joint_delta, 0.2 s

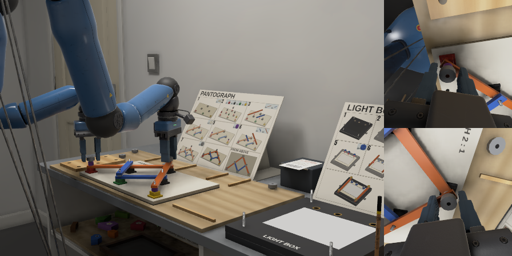R joints -20 14 93 0 -107 -93, 491 -64 907, 0 0 -100, 92 40 0, 35. L joints -24 -16 126 0 -110 94, 305 117 905, 0 0 -100, 94 -34 0, 35. Torso joints 752. Base. Camera -429 -1256 1248, 64 75 -16, 76 -65 -1

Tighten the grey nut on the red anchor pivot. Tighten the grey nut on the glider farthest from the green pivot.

R500500499501501225500 L502500499501500779500 B500500500
